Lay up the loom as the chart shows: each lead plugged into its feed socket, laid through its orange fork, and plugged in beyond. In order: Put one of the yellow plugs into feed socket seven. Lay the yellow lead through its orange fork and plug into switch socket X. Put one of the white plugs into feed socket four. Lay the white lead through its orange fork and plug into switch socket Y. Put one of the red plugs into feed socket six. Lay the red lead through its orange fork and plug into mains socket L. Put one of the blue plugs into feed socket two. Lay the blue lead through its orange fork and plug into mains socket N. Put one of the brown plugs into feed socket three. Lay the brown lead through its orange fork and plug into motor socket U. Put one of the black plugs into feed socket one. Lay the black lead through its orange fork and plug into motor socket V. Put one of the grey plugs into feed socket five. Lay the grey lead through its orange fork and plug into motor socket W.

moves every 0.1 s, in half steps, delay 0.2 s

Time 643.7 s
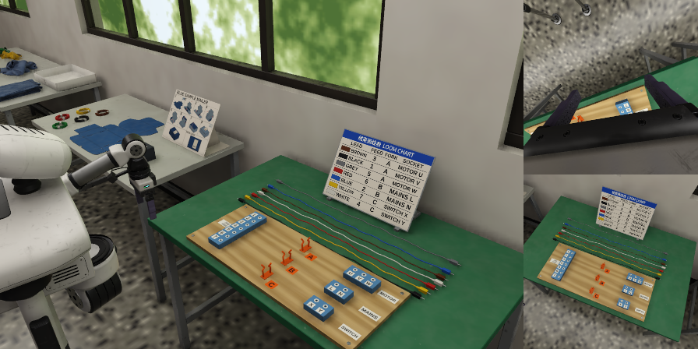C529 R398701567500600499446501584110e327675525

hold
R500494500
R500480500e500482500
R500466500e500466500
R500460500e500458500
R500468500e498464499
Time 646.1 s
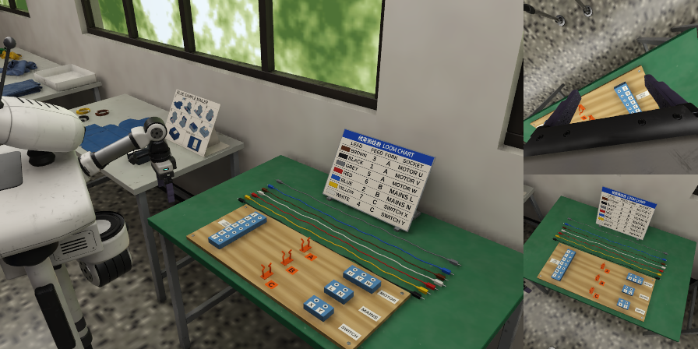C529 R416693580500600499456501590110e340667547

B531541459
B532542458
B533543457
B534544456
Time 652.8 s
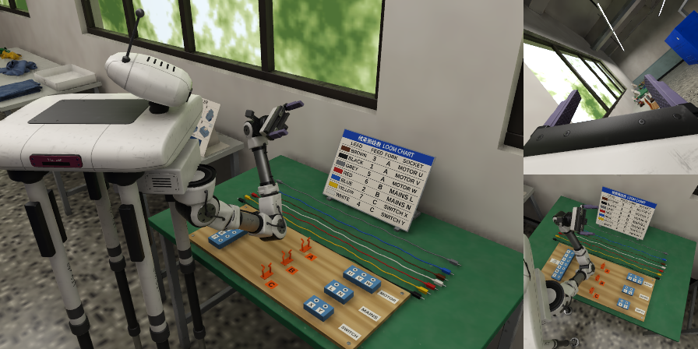C529 R522635592555454430449547428110e503735582

R432516513453572493500e540506410
R439522527453578489500e537504407
R506502496500500500500 B500500501
R502502501 B501500501
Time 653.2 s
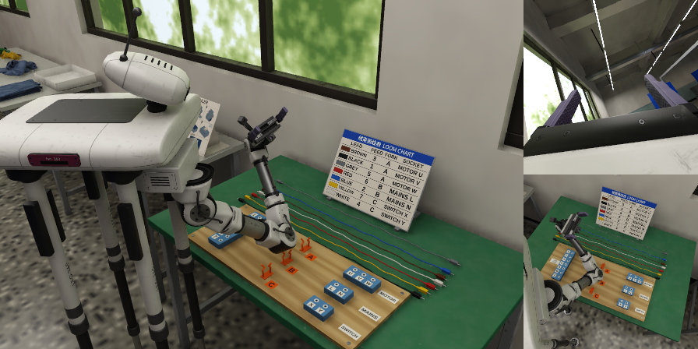C529 R506636594530432433425527440110e510737568

hold
hold
hold
R510504502
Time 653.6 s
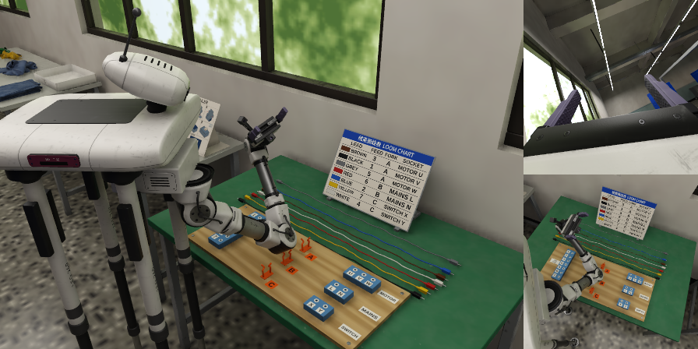C529 R506636593530432433425527440110e510737569

hold
hold
R510506502
hold
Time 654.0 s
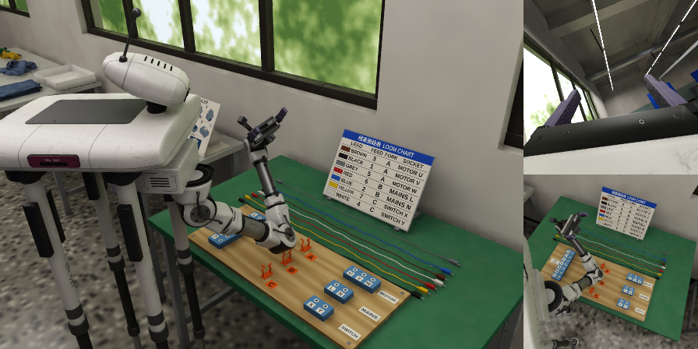C529 R506636593529432432425528440110e510737569

hold
R507502503
R503496503
R500492504
R498488506
hold
R507504503
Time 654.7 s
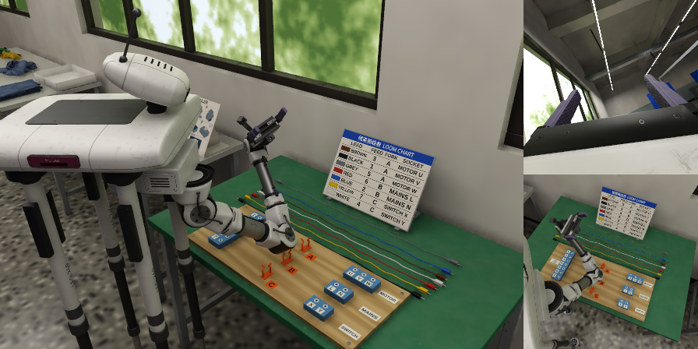C529 R505636593529432432425527440110e510737569

hold
R507504503
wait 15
R506502502
R500496504
R498490506
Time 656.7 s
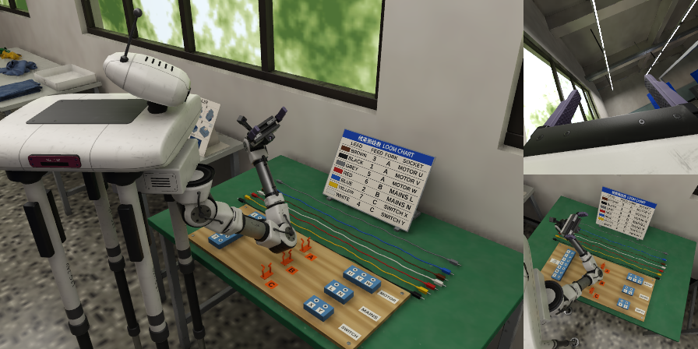C529 R505636593529432433425527440110e510736570

R492488503
R492486503
hold
hold
